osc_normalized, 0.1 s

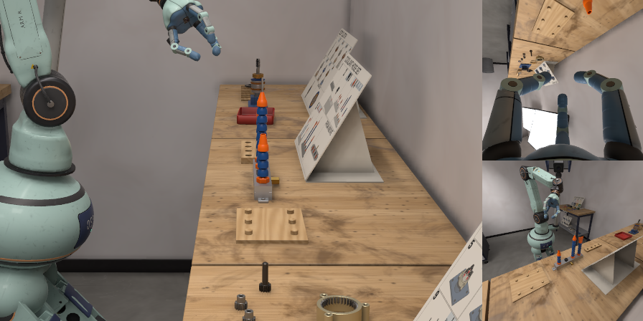R 341 -82 1203, 52 -59 -61, 83 21 51, 42, tips 0 -29 147, 25 15 146, -25 14 147. Base. Camera 405 -1854 1410, 1 97 -25, 100 -1 0

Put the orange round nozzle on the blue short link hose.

[-0.002, 0.000, 0.010, -0.010, -0.019, 0.000, 0.40, 0.000, 0.000, 0.000, 0.000, 0.000, 0.000, 0.000, 0.000, 0.000, 0.000, 0.000, 0.000]
